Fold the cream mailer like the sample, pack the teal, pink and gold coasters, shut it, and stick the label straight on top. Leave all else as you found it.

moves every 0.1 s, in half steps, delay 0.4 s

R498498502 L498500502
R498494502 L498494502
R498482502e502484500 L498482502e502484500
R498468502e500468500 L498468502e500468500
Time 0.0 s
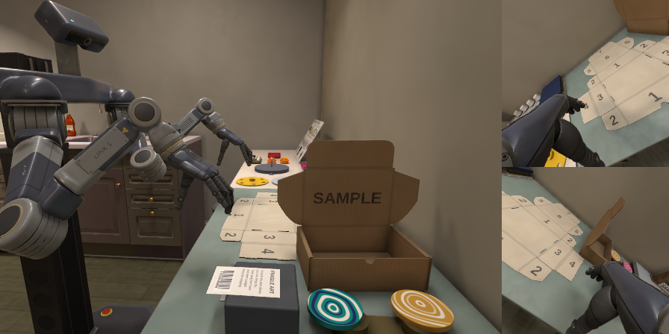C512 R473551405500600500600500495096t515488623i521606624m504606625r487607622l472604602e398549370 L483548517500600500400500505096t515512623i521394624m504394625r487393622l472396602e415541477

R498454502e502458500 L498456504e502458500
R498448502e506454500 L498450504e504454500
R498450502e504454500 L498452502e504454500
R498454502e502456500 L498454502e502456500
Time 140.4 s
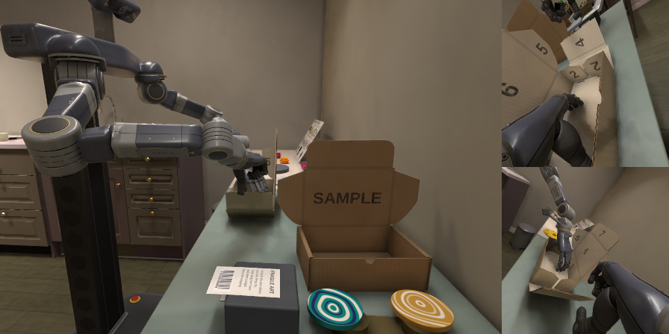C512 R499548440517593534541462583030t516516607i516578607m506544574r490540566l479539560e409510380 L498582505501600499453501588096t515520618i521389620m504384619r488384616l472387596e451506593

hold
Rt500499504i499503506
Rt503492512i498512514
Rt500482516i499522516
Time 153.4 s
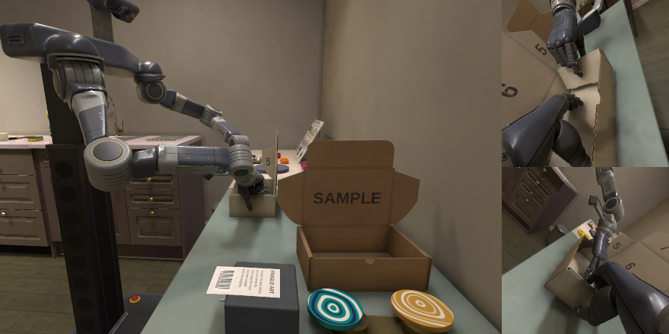C512 R499572469517596521504478597020t515524625i515573626m507545565r490541565l479538559e425525399 L498582505501600500453501588096t514519618i521389620m503384619r488384616l472387596e452506593

R498516498t500505500i500498500m500502510
R498502496t500505500m500503507
R498494498t500505500
R498486498502500502500t500505500
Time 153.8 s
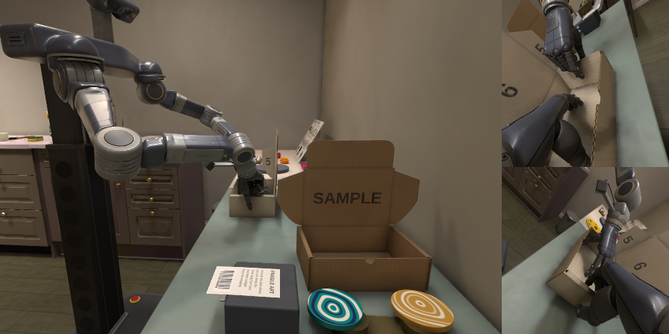C512 R499573470516599505507494600017t515524625i515570626m506541566r490540566l479538559e430519399 L498582505501600500452501588096t514519618i521389620m503384619r488384616l472387596e452506593

R498488496510498501500t500504500
R498494494520496499500t500505500e482516499
R498500494522496500500t501507498i501490498
R500502496520498499500t503522491i504473491m500500498r500500498l500501498
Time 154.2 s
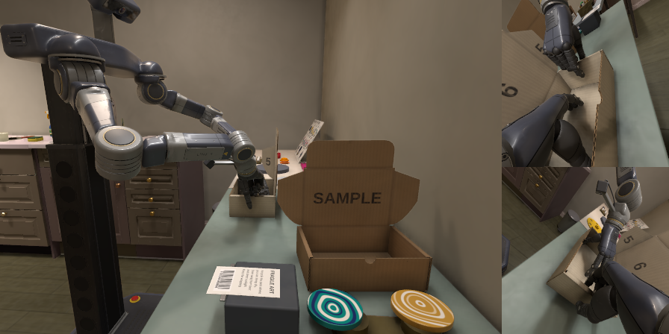C512 R499571469515599503506496600011t515530625i515570626m506543573r490540566l479538559e430519398 L498582505501600499453501588096t515520618i521389620m503384619r488384616l472387596e452506593

R500502498518498499500t505535481i507460481m500500497r500500497l501500497
R498500498518498497500t505538478i507462480m500500497l501500497
R498498500518498497500t505535479i506470483m500500497r500500497l501501497
R498498500514498499500t505534480m500500497r500500497l501500497
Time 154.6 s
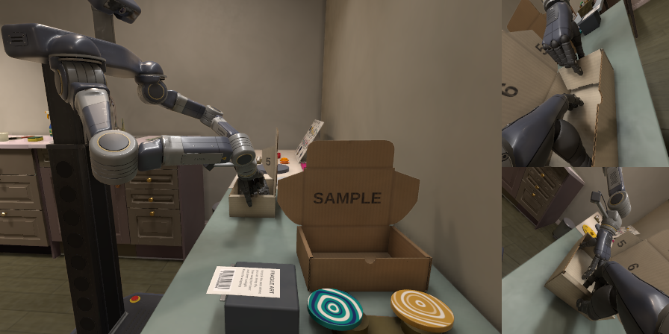C512 R499570469515597517504483598006t515535624i515568626m506543574r490540566l479538559e426523398 L498582505501600499453501588096t515519618i521389620m504384619r488384616l472387596e452506593

R498496502508498499500m500500497l500500498
Ri506468482m500500497r500500497l500500498
R500496504502500500500
Rm500500497r500501497l500501498
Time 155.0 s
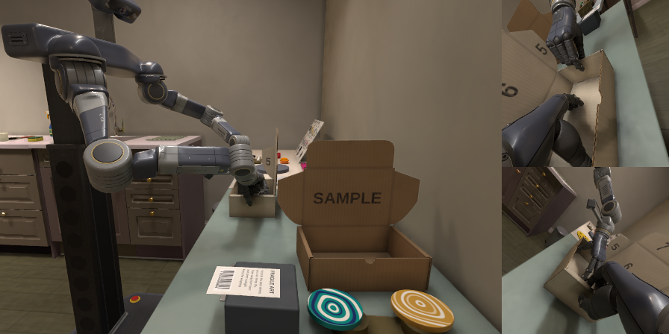C512 R499571468516595528503471596000t516541622i516558623m506543571r490540563l479539556e423526399 L498582505501600499453501588096t515520618i521389620m504384619r488384616l472387596e452506594

R498498504t504530483i505470484m500500497
R498506506498500500500t503523489i503477489m500500497
R498518506496500502500t502517493i502483493m500501498r499501499l500501499
R498534506496498502500t502513495i501486495m500501498r499501499e508500507
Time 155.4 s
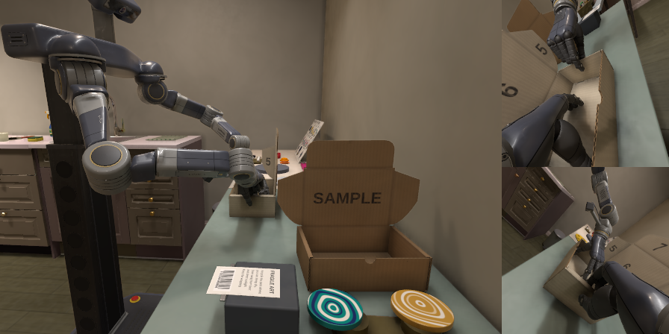C512 R499571468516594531502468595000t516542622i517559624m506543567r491540559l479539553e423527400 L498582505501600499453501588096t515520618i521389620m504384619r488384616l472387596e452506593

R498548506494498502500t501510497i499489496m500501499l500501499
R497550508490500501500t501507498i501489496m500501499r500501499
R499548510488500503500t502505499i502489497l500501500
R499544510480500505500t502505499i502491497r500502499
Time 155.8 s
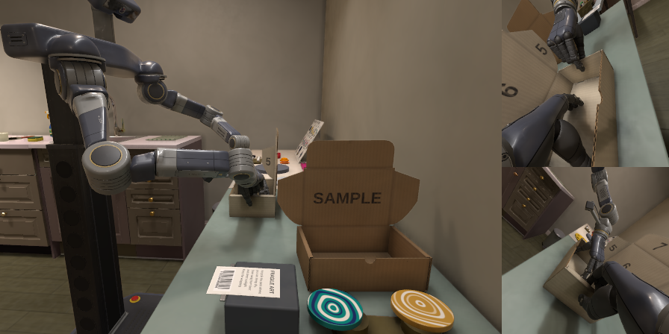C512 R499571468516594531503468595000t516542622i518560624m506544564r490541557l479540552e423527400 L498582505501600499453501588096t515520618i521389620m503384619r488384616l472387596e451506593

R499544512471502506500t501504499
R499542512467504508500i501492498
R499542512467504508500i500494498
R497542510471502506500t501505498
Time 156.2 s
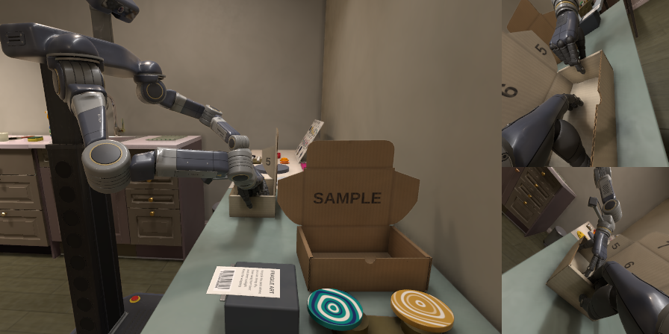C512 R499573468517595528503471596000t515542621i516561624m507546562r490542556l478541551e423527400 L498582505501600500453501588096t514519618i521389620m502384619r488384616l472387596e452506593

R498538506478500504500t501505499i500497499m500500502
R498520502t500503499i501500500m500500502e518484501
R498504502t500501500i500502501m500500501
R498494502496500504500t500500499i500503501
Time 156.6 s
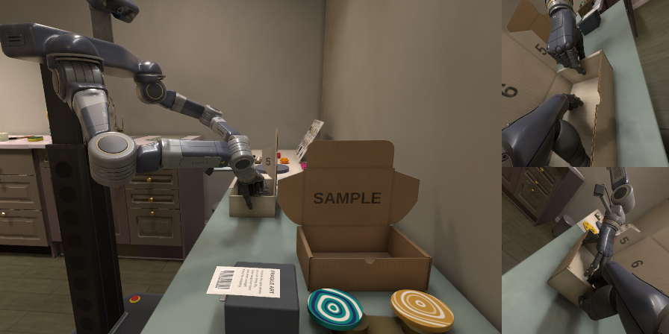C512 R499574469516598507507492599000t515538623i516558623m507545558r490543556l478542551e429520399 L498582505501600500452501588096t514519618i521389620m503384619r488384616l472387596e452506593

R498486502498500502500t500498500i500504501
R498484502i500504500
R498486500t501497500i500501500m500500502r500499501l500500501
R500490500t501497500
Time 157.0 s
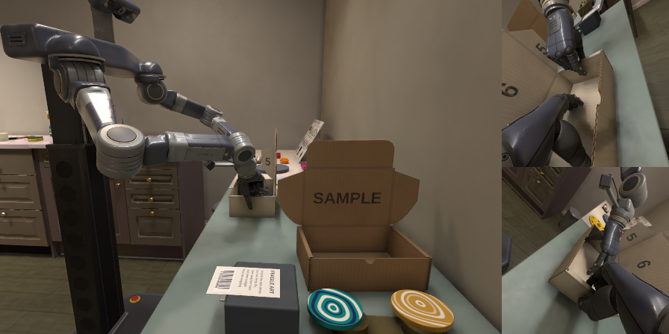C512 R499574469515599500507499600000t514537623i517559624m507545559r490543556l478542551e431518398 L498582505501600499453501588096t515519618i521389620m503384619r488384616l472387596e452506593

R500494500t501496500i499500500m500499503r500499502
Rt500496501i499503501m500499506r500500503l501498503
R500500500t500496501i499504501m500500508r500499504l501498505
R500500500t500496501i500504501m500500507l500499504
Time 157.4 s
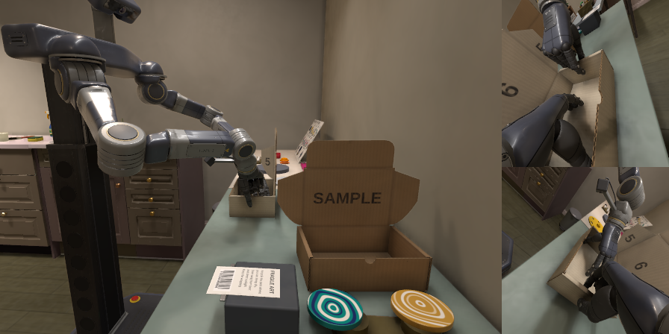C512 R499571469514599499507500600005t515534623i516563624m507545560r490543556l478542551e432516397 L498582505501600499453501588096t515519618i521389620m504384619r488384616l472387596e452506593

Ri500502500r500497504l500500503
R500496500502500500500t500495500i500504500m500500502r500498504l500500502
R500472494510498499500t500487500i499512500m500500502
R501450488520498499500t500487500i499512500m500500502r500500502l500500501
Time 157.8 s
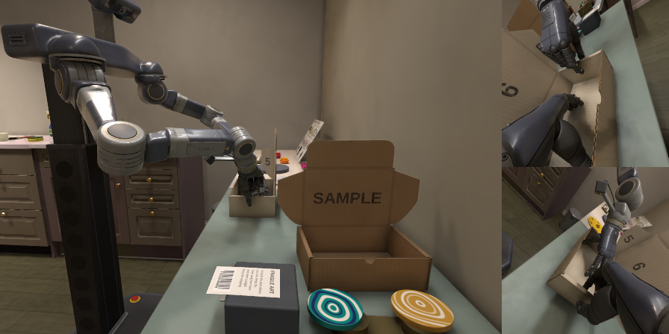C512 R499570469514599499507500600010t515529624i515565625m507544566r490542559l478540554e432516397 L498582505501600499453501588096t515519618i521389620m504384619r488384616l472387596e452506593

R501450482524504504500i500509500m500500504l500500501
R501464482523512508500r500501501e479506488
R503478480521520512500r500501501l501499501
R505488480519526515500l501499501
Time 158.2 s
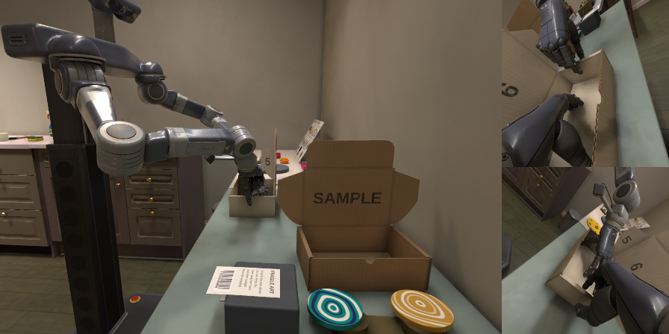C512 R499566468514599504506495600024t515520624i515574625m507544570r490540564l478540558e430517396 L498582505501600499453501588096t515519618i521389620m504384619r488384616l472387596e452506593

R505496482517528515500
R505498480517526515500
R503498480517526515500
R503496480517526515500
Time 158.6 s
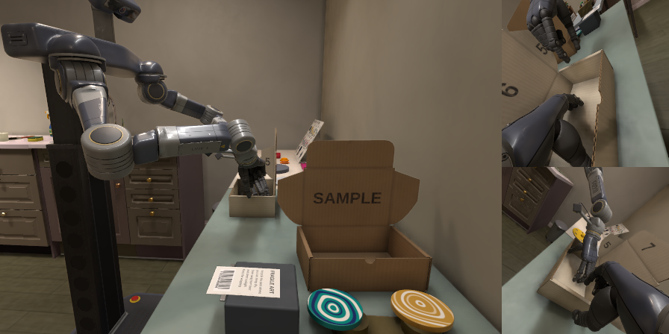C512 R499559465509598520518479596033t515514624i515580625m507544574r490540566l478540559e425519394 L498582505501600499453501588096t515520618i521389620m503384619r488384616l472387596e452506593

R503496480517526515500
R503498480517526515500e476508494
R503498480517528515500
R501498480517526515500
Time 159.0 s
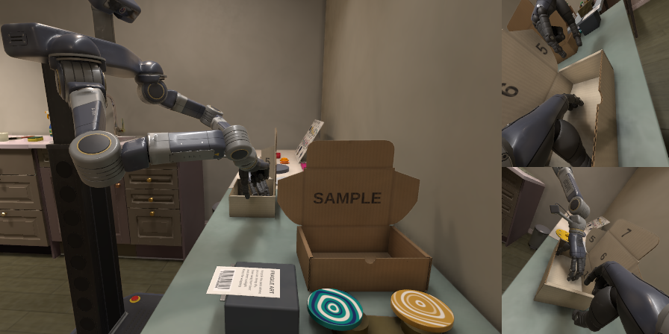C512 R500558461503595531540470587033t515513624i515580625m507544574r490540566l479539559e419522393 L498582505501600499453501588096t515520618i521389620m503384619r488384616l472387596e452506593

R501498480517526515500
R503498480517526515500
R503498480515526515500
R503498480515526517500
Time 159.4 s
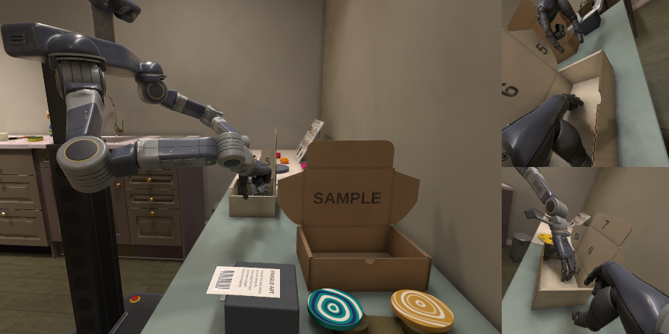C512 R501557457500590543560466572033t515513624i515580625m507544574r490540566l479539559e414525392 L498582505501600499453501588096t515520618i521389620m503384619r488384616l472387596e452506593

R501498480517526517500
R501498480517526515500e474510498
R501498480517528515500e474508496
R503498480517528515500e476508500
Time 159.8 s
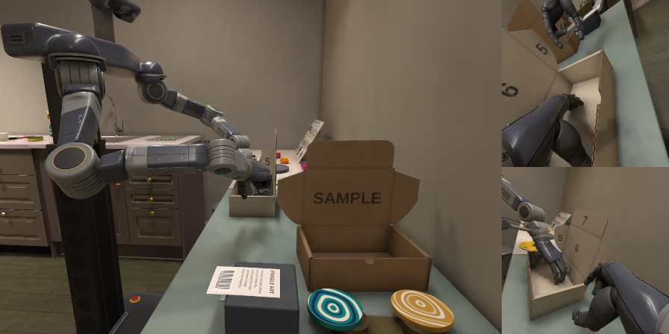C512 R501556453499584554576466555033t515513624i515580625m507544574r490540566l479539559e408528392 L498582505501600499453501588096t515520618i521389620m503384619r488384616l472387596e452506593

R511498483517526515500e486506503
R525500486515524513500e502502502
R547500489509516509500e532492502
R561498494e554484504
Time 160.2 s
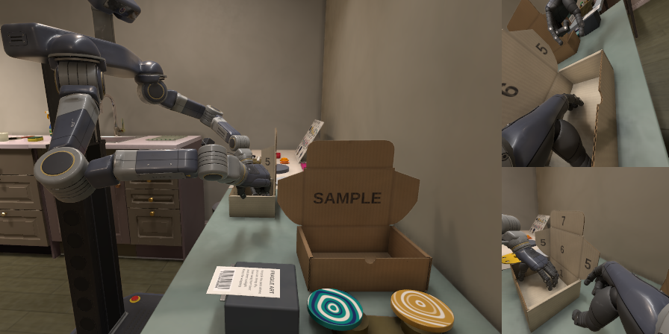C512 R502555449501576564590470533033t515513624i515580625m507544574r490540566l479539559e402530392 L498582505501600499453501588096t515520618i521389620m503384619r488384616l472387596e452506593

R542498499
R514500501
hold
R498500498
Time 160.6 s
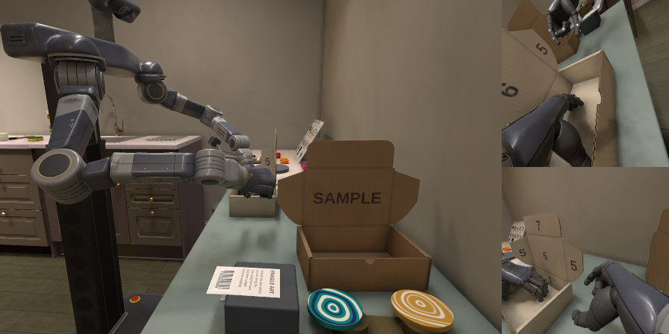C512 R509555446505570571595476518033t515513624i515580625m507544574r490540566l479539559e408529393 L498582505501600499453501588096t515519618i521389620m503384619r488384616l472387596e452506593

R502500504
R508500527500498500500
R514500551
R510500553
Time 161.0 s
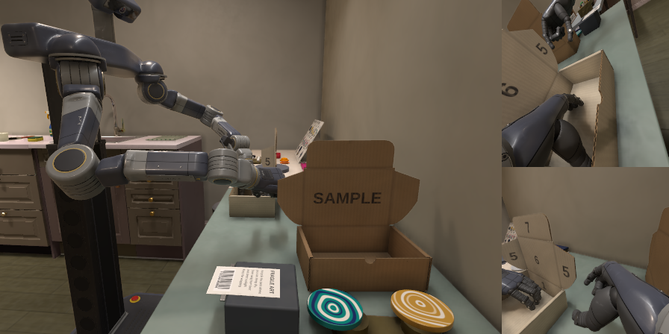C512 R513555446505571571595476518033t515513624i515580625m507544574r490540566l479539559e410528393 L498582505501600499453501588096t515520618i521389620m504384619r488384616l472387596e452506593

R499500540
R483500519e488502495
R470500504e473504490
R460498501e465508491
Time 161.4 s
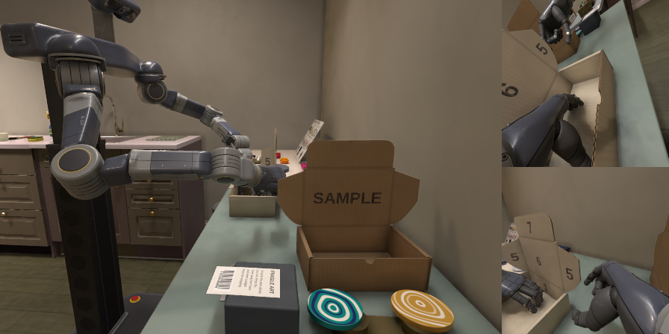C512 R515555451504571571595476519033t515513624i515580625m507544574r490540566l479539559e412528395 L498582505501600499453501588096t515520618i521389620m503384619r488384616l472387596e452506593

R455498511e462510495
R458498521i500498500e466510497
R462498531i500496500e476508500
R469500542i501495500
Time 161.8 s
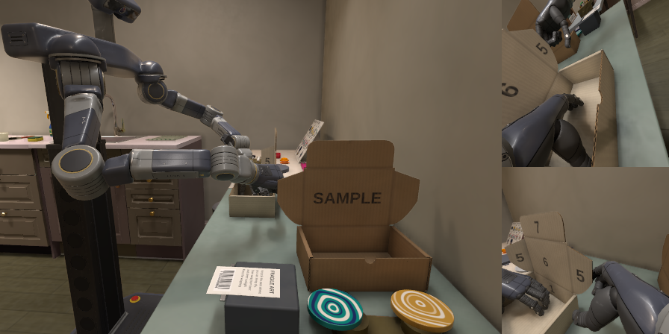C512 R512555456505571571595476518034t515513624i515581625m507544574r490540566l479539559e410529394 L498582505501600499453501588096t515520618i521389620m503384619r488384616l472387596e452506593

R478500547i502495500
R488500547i503495500
R497498546
R501500538
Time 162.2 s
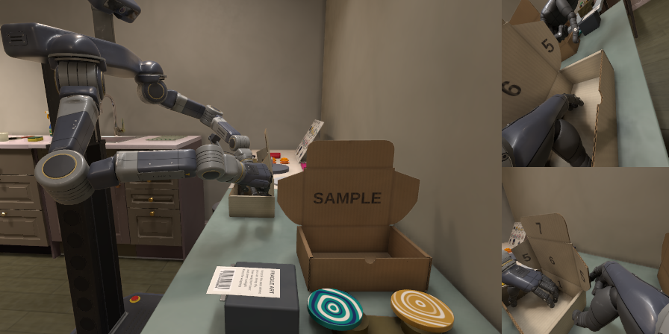C512 R503555459505571571595476518035t515513624i513583625m507544574r490540566l479539559e403531393 L498582505501600499453501588096t515520618i521389620m504384619r488384616l472387596e451506593

R504500528
R505502518i501501501
R502502504i501502501
R497500482i500503501e493496491
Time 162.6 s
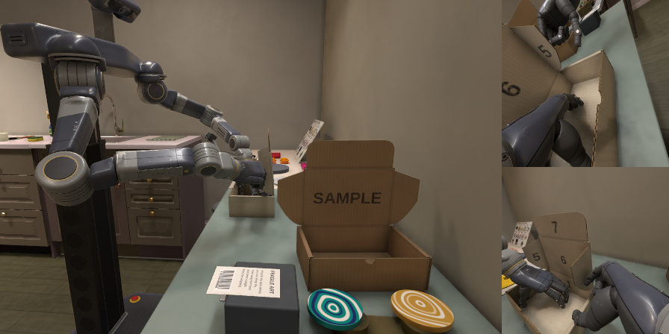C512 R501554468505571571595476518032t515513624i515578625m507544574r490540566l479539559e403532394 L498582505501600499453501588096t515520618i521389620m504384619r488384616l472387596e452506593

R495500462i500503500e483496489
R500500452i499504500e484498493
R508500450e492498495
R510500449i499503500e494496496
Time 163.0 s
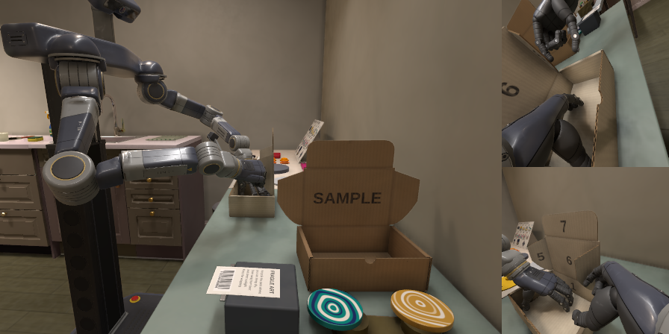C512 R501555472504571571595476518032t515514624i516576626m507544574r490540566l479539559e405532395 L498582505501600499453501588096t515520618i521389620m504384619r488384616l472387596e452506593

R502494450t500505500i499496500e490494493
R482466471t500503500e481486483
R466434497498500500500t501508499i501492499m500499499r500500499l500500499e480474470
R471418518492506503500t500502500i500496499m499500500r500500501l500500501
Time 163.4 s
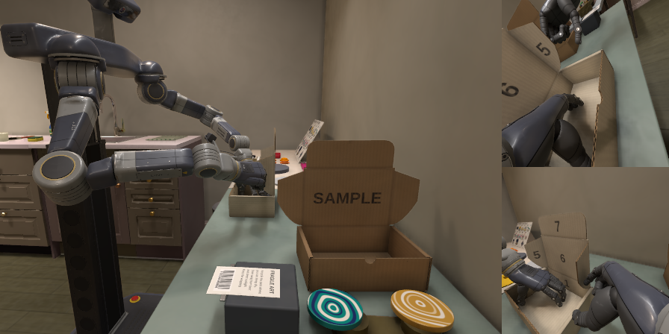C512 R501555462504571571595476518033t515514624i516580626m507544574r490540566l479539559e402531393 L498582505501600499453501588096t515520618i521389620m504384619r488384616l472387596e452506593

R486416529485510509500t500503501i500494500l500500501
R503418538479514512500t500503501m500500501r500500501l500500501
R517418543473518514500
R525418548473520516500t500505499i500495499r500500499l500500499
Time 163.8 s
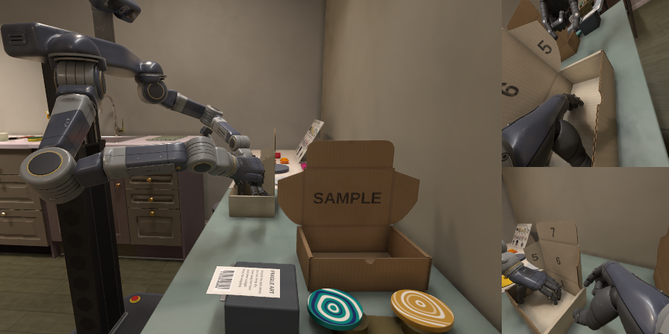C512 R498547456505571570595475518027t515518624i515575626m507544574r490540566l479539559e398528390 L498582505501600499453501588096t515520618i521389620m504384619r488384616l472387596e451506593

R530418548473522514500t501515496i502485496m500500498r500500497l500500498
R536422551473522514500t500501500i500501500m499500500r500500499l501500500e620388537
R540428551475520514500i499504501m500500501r500500501
R548444552481514511500i499508502l500500501
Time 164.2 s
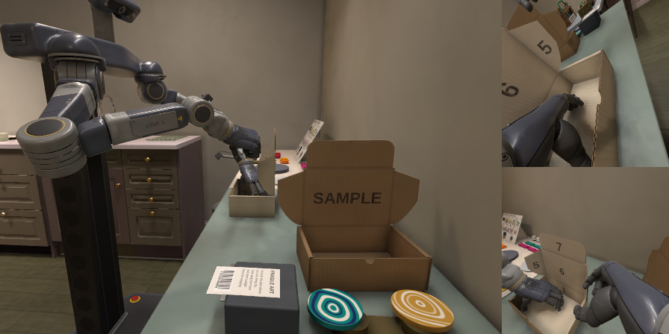C512 R498527464505583555599487511020t515522625i515570626m506543574r490540567l479539560e417505381 L498582505501600499453501588096t515520618i521389620m504384619r488384616l472387596e452506593

R555464548490508505500
R561490545496504502500
R563508539e540492551
R540512523
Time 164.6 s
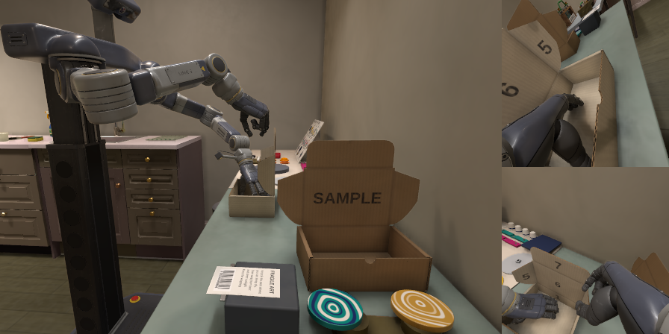C512 R505513472503592539600497498013t516527624i516567625m506543574r490540565l479539559e436487388 L498582505501600499453501588096t515520618i521389620m504384619r488384616l472387596e452506593

R514506507
hold
hold
hold
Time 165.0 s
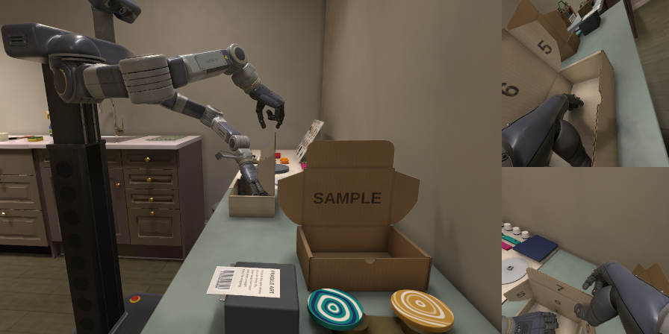C512 R518510482502594534600500494017t515524625i515569625m507543575r490540566l479539560e448480402 L498582505501600499453501588096t515520618i521389620m504384619r488384616l472387596e452506593

hold
R502502498
hold
hold
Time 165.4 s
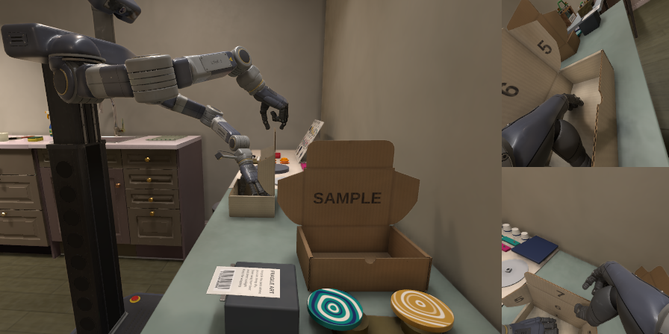C512 R520510483502594534600500494017t515524625i515569625m507543575r490540566l479539560e449480403 L498582505501600499453501588096t515520618i521389620m504384619r488384616l472387596e452506593

hold
R498512504500502502500t500504499i500497499
R497524508t500509498i500492498m500500498r500500498l500500498
R497528510t500505500i500496500m499500500r499500500l501500500
R499524508
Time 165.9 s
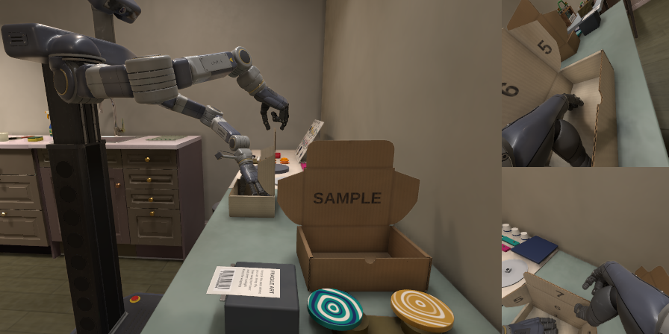C512 R520511483502594534600500494017t515524625i515569625m507543575r490540566l479539560e449480403 L498582505501600499453501588096t515520618i521389620m504384619r488384616l472387596e452506593

R500516506t500501501i500499501m500500501r500500501l500500501
R500510504t500503500i500497500
Rt499500500i500499500
Rt500506499i500495499m500500499r500500499l500500499
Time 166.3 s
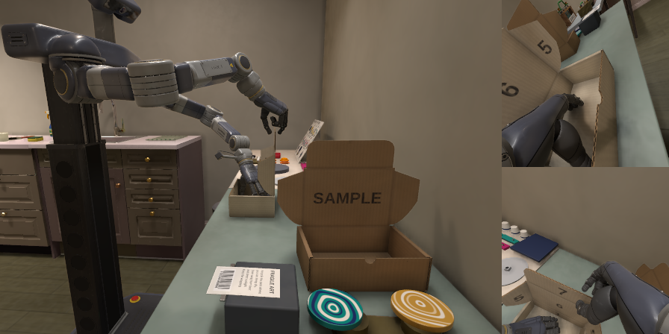C512 R520515484502594534600500493009t515530624i515564625m506543574r490540566l479539559e449482403 L498582505501600499453501588096t515520618i521389620m504384619r488384616l472387596e452506593

Rt500502500i500498500m500501500r500500499l501500500
Rt500504500i500496500m499500500r499500500
Rt500503501i500497501m500500501r500500501
Ri500496500
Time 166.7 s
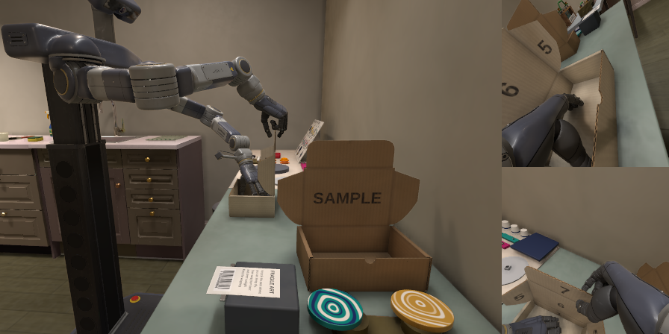C512 R520517485502594534600500494006t515532624i516562625m506543574r490540566l478539560e450484404 L498582505501600499453501588096t515520618i521389620m504384619r488384616l472387596e452506593

Rt500504500i501495500
Rt500506500i501494500
hold
Ri501496500
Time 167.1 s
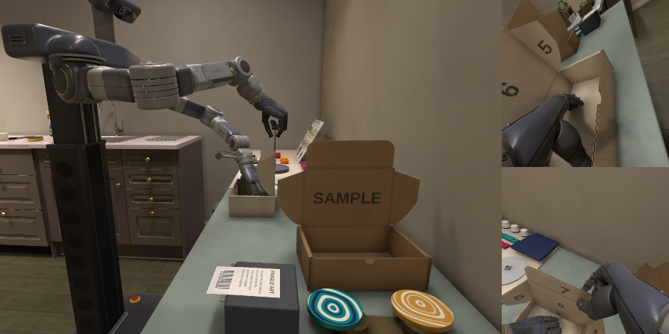C512 R520517485502594534600500494000t515536625i516559626m506543574r490540566l479539560e450484404 L498582505501600499453501588096t515520618i521389620m504384619r488384616l472387596e452506593

Rt500507497i501492497m500500499r500500499l500500499
R500502500t501514494i502486494m500500497r500500497l500500497
Rt502519491i503482491
Rt502521491i503485493m500500497r500500497l501500497
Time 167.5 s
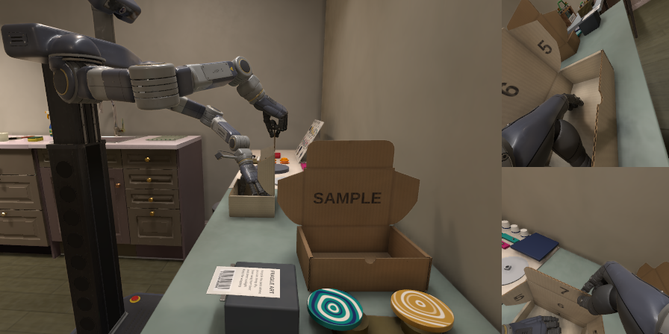C512 R520517485502594534600500493000t515539625i516554626m506543575r490540566l479539560e450484404 L498582505501600499453501588096t515520618i521389620m504384619r488384616l472387596e452506593

R498500500500500498500i503486493m500500497r500500497l501501497
R494500500499500488500t502518492i503484492m500500497r500500497
R488502501498500478500t502517493m500500497r500500497l500500498
R482502503498500474500m500500497r500500497l500500498e485508481
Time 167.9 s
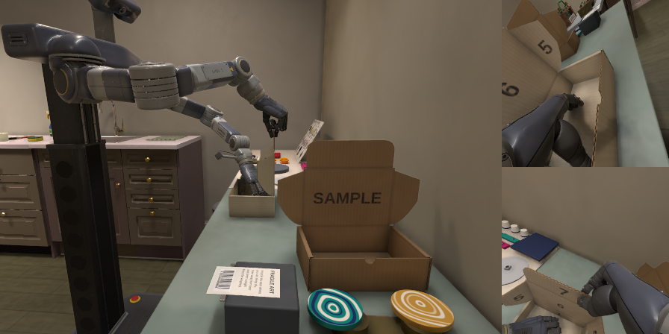C512 R520517485502594534600500493000t515539624i517551626m506544572r490540564l479539557e450484404 L498582505501600499453501588096t515520618i521389620m504384619r488384616l472387596e452506593

R482502501498500474500e484510479
R484504501498500474500m500500497r500501497l500501498e485516483
R484506501498500472500
R484508501498500472500m500500497
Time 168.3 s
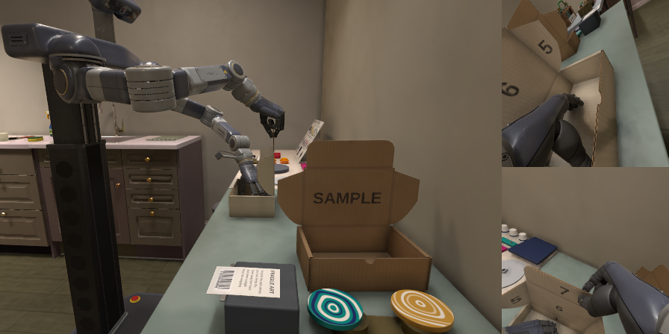C512 R518517485515593533599487493000t516541624i516553625m506544568r490540560l479540554e447485401 L498582505501600499453501588096t515519618i521389620m504384619r488384616l472387596e452506593

R484512499498500470500
R484514499498500468500i503482492m500501498r499501499l500501499
R484516501496500468500e478550494
R486518501496500470500t500514495r499501499e478550496
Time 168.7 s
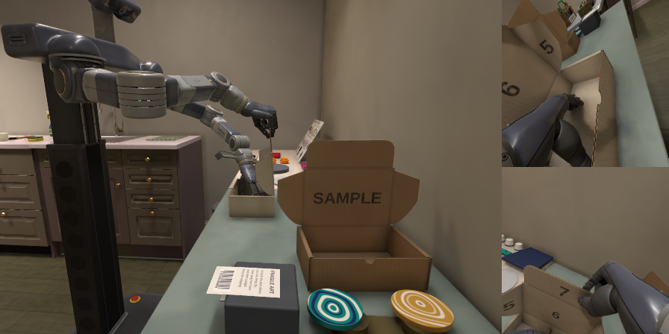C512 R515518486534588532594466494000t516541623i516554625m506544565r490541557l479541552e444490398 L498582505501600499453501588096t515519618i521389620m504384619r488384616l472387596e452506593

R486520503498500470500e476556500
R490522505498500472500
R496524504498500476500
R500526504496500478500
